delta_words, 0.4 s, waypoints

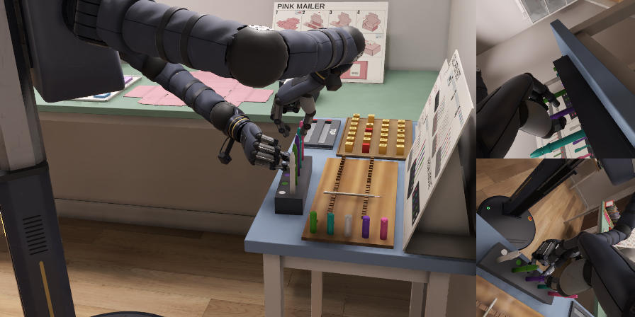R 102 453 1200, 4 97 24, -98 -1 20, 20, tips 15 29 125, 24 64 125, 6 64 125, -10 40 66, -22 39 60. L 92 545 1230, 93 26 -28, 29 0 96, 9, tips 15 -30 124, 15 -64 126, 7 -43 73, -10 -41 66, -22 -40 58. Base. Camera 615, -2 39 92, 100 5 0

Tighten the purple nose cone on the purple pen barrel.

R right 7 up 1 away 22 tipnear 8 ccw 40 tipright 1 close 1t500500499i500500500m500500500r500500500l500500500 L left 1 tipaway 0t500500500i500500500m500500500r500500500l500501501 B500500500
